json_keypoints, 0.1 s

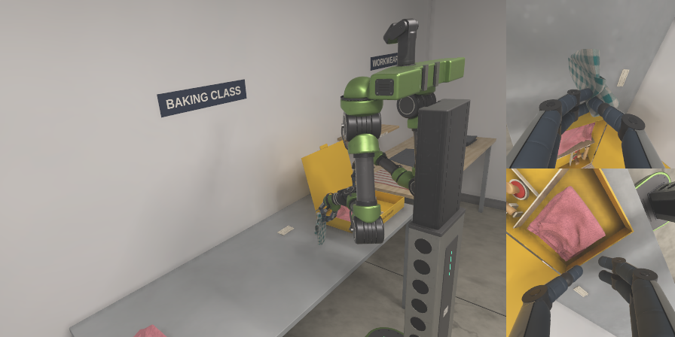R 426 -294 265, 13 15 -98, -86 52 -3, 22, tips 0 -20 145, 12 20 146, -12 19 147. L 393 45 218, 48 -9 -87, 87 13 47, 0, tips 0 5 145, 12 -6 148, -12 -6 147. Base. Camera -563 1288 1040, 72 -61 -32, -67 -74 -10
{"right": {"points": [411.2, -312.5, 382.6, 444.4, -304.9, 265.6, 408.4, -283.2, 264.4], "thumb": [0.0, -20.0, 145.4], "index": [11.5, 19.5, 146.5], "middle": [-11.5, 18.7, 146.8]}, "left": {"points": [335.4, 55.7, 322.3, 402.1, 46.7, 222.4, 384.6, 44.0, 213.0], "thumb": [0.0, 5.2, 145.3], "index": [11.5, -5.9, 147.5], "middle": [-11.5, -6.3, 146.9]}, "base": [0.0, 0.0, 0.000]}

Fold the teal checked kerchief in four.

{"right": {"points": [411.3, -312.6, 382.8, 444.6, -305.1, 265.8, 408.3, -283.2, 264.6], "thumb": [0.0, -20.0, 145.5], "index": [11.5, 19.6, 146.5], "middle": [-11.5, 18.5, 146.8]}, "left": {"points": [335.3, 55.8, 322.3, 402.0, 46.7, 222.5, 384.5, 44.0, 213.1], "thumb": [0.0, -18.1, 130.9], "index": [11.5, 14.8, 136.3], "middle": [-11.5, 13.1, 136.7]}, "base": [0.0, -0.1, 0.000]}
